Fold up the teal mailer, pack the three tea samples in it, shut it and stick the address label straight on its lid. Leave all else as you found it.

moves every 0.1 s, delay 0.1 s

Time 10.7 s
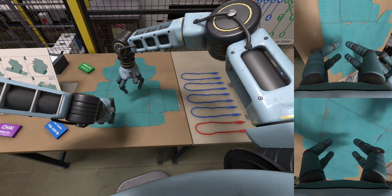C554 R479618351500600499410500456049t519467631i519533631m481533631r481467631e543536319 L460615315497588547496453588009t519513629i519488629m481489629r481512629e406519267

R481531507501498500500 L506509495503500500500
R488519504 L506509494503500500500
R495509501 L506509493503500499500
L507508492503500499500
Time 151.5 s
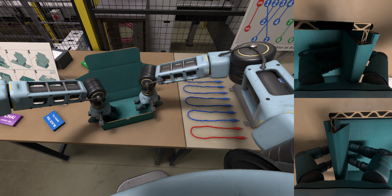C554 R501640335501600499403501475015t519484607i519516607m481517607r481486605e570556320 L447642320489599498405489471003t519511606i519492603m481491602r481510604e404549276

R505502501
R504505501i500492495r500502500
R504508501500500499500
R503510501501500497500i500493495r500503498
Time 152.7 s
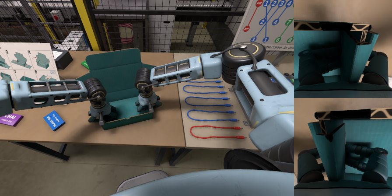C554 R502642337511599503404511475005t519488606i519509605m481510604r481489604e565557322 L446642321489599498405489471003t519511606i519492603m481491602r481510604e404549277

L500501501500500500500
Rr500505499
hold
Rr500505498
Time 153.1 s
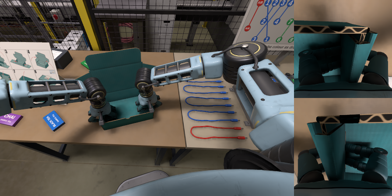C554 R503641336511599503404511475005t519488606i519509606m481510605r481489605e566556321 L446641320489599498405489471003t519511606i519492603m481491603r481510604e404549276

R500504499 L500503500
R501509498 L500506499499500499500
R502512498499499500500 L500509499
R502513498
R502512498 L500509499499501500500
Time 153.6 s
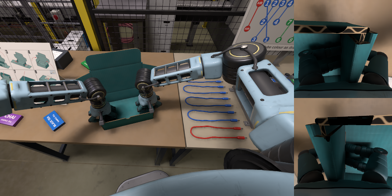C554 R503642336511599504404511475004t519488606i519509605m481510604r481489604e565557321 L446642320489599498405489471003t519511606i519492603m481491603r481510604e404549277

hold
hold
R502505498498500504500i500496498m500497499
R502498498497500508500t500501500i500498500m500499500r500502500
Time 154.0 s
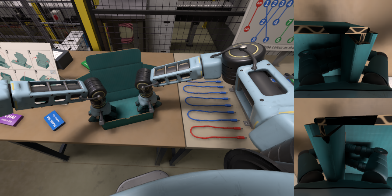C554 R503642337511599503404511475004t519488606i519509605m481510604r481489604e565557322 L446642321489599497405489471003t519511606i519492603m481491602r481510604e404550277

R502495498496500510500t500499500i500501500m500501500r500499500
R502493498497499509500
R501489499t500497499i500502498m500502499r500497499
R500487500t500495500i500503499m500503499r500496500 L499509498
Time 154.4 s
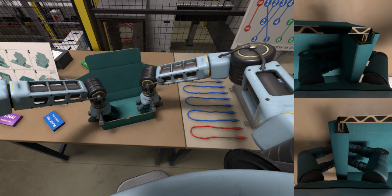C554 R503640335502600500403502475008t519487606i519512607m481512606r481488605e570557320 L446642320489599498405489472003t519511606i519492603m481491602r481510604e404549276

R500489500t500491501i500511500m500510501r500491502
Rt500492502i500513502m500513503r500491504
Rt500494502m500510503r500492504
Ri500504502m500504503
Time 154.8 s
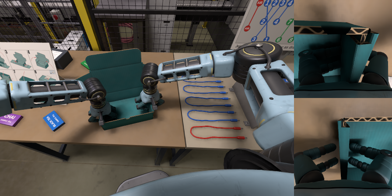C554 R503637335500600500403500474027t519478608i519522607m481522607r481480607e572555320 L446642320489599498405489472003t519511606i519492603m481491602r481510604e404549276

Rm500501501
L499508499499500499500t500492495i500509494m500509495r500488492
L498504500500502495500t500497498i500503498m500503498r500496497
R500499500i500499500m500499500r500501500 L497499502501503492500t500501500i500499500m500499500r500501500
R499490501500501500500r500500501 L497496502502503491500t500503500i500497500m500497500r500503500
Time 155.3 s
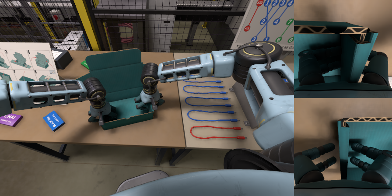C554 R503637335500600499403500474031t519476609i519524609m481524609r481477609e572555319 L446642320490600498404490472003t519511606i519492603m481491603r481510604e403549276

R499479501500501501500 L498493501501502492500t500505500i500496500m500495500r500504500
R501467500500501504500t500501500 L500482499t500510501i500489503m500489503r500510502
R502460498499500506500t500496503i500504503m500504503r500496502 L500471498501500497500t500510502i500488505m500489505r500511504
R494460492499500502500t500493506i500507506m500507506r500493505 L499458498501500495500t500506502m500492505r500508504
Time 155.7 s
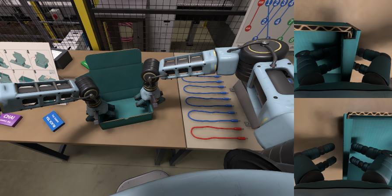C554 R503631335499600499403498475030t519477609i519523609m481523609r481477610e575553318 L446639320500600499403499475015t519518607i519487604m481486603r481516605e399548271

R482467486500500497500t500494505 L497452499502500492500t500497502i500502504m500501504r500498503
R468484482501500495500i500504503m500504503e466488509 L491456499503500488500t500491501i500503502m500503502r500496501
R460501481e458499510 L486464499503500485500t500495500i500504501m500504501
R460515483e458507508 L482468498504500482500t500495500i500505500m500505500r500495500
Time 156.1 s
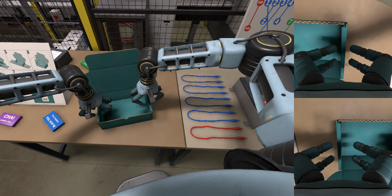C554 R498620332498600499403498475043t519470614i519530614m481529614r481471614e572548319 L445624320507600502403508475022t519519609i519481609m481481609r481520609e392543265

R465525485e462512505 L479469499504500480500t500499500i500502500m500502500r500497500
R477535490e472519502 L476474500505500479500t500495498i500506497m500506497r500494497
R487542494e481523500 L473481502505500478500t500499500i500501500m500502500r500497500
R495541497e489522499 L468493504505500478500t500496497i500507496m500506496r500494496
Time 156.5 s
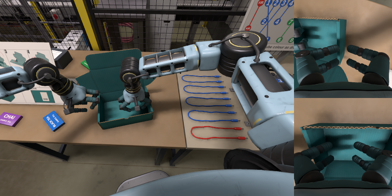C554 R486627327500600500403500475043t519470614i519530614m481530614r481470614e559551321 L439613320530595508408531476014t519515609i519485609m481485608r481516608e383544252

R500536499e491518499 L463504506505500478500t500501501i500499501m500500501r500500501
R501527500 L460510507506500478500
R501520499 L460512510506499479500
R501512499 L464514518505499483500
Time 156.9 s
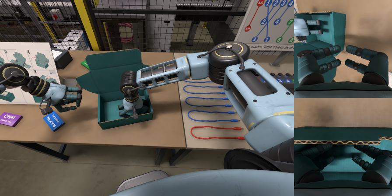C554 R484640326500600499403500475043t519470614i519530614m481530614r481470614e556558321 L427612322554583513420556479010t519514608i519487608m481487608r481513608e378550242

L470515529503500488500m500499501r500501501
L477516544502500494500
L484514553
Rt500499501i500501501m500501501 L496511554
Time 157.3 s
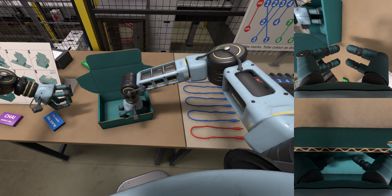C554 R484641327500600500403500475043t519470614i519530614m481530614r481470614e555558321 L416617332568572517431570482012t519514609i519486609m481486609r481514609e381557249

L509508548
L523505534
Rr500499501 L531503517
L528501491
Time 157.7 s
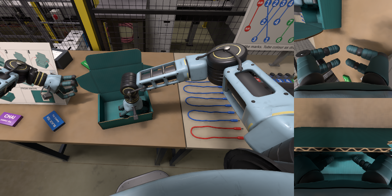C554 R484641327500600500403500475043t519470614i519530614m481530614r481470614e555558321 L416620348568571517431570482012t519514609i519486609m481486609r481514609e394562266

Rm500502501 L521499467
Ri500502501 L519498452e463487457
L523496449
L533493455
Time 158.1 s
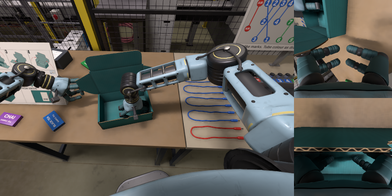C554 R484641327500600500403500475043t519470614i519530614m481530614r481470614e555558321 L425621341567572518430569482012t519514609i519486609m481486609r481514609e387560258

L543489464
Rt500498501r500498501 L550484477i500500501
Ri500502502m500502502 L552480490
L551483504
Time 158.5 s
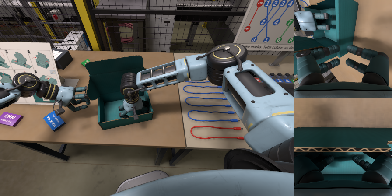C554 R484641327500600500403500475043t519470614i519530614m481530614r481470614e555558321 L438618328567572518430569481012t519514609i519486609m481486609r481514609e381556248

L548487515
Rt500498502r500498502 L542494524
Ri500503502m500503502 L534499529
L524502529
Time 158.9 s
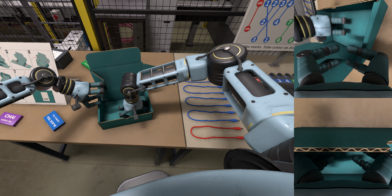C554 R484641327500600500403500475043t519470614i519530614m481530614r481470614e555558321 L454613332567572517431570482012t519514609i519486610m481486609r481514609e385554256

L515503525
L506502517
L500502510
hold
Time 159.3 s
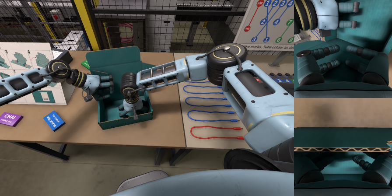C554 R484641327500600500403500475043t519470614i519530614m481530614r481470614e555558321 L460614340568572517431570482012t519514609i519486610m481486609r481514609e391555264

Rm500503501r500497501
hold
Rt500497501 L498500498
Ri500503501 L493498485
